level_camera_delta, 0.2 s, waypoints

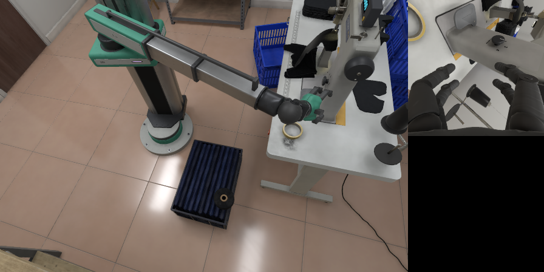R 364 759 543, 67 56 49, 24 -79 57, 72, tips 18 -46 147, 18 42 147, -18 41 147, -18 -43 147. Camera 1745, -10 86 49, 99 12 0

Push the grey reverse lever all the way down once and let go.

R489523513484508505485t500506500i500488500m500488500r500512500
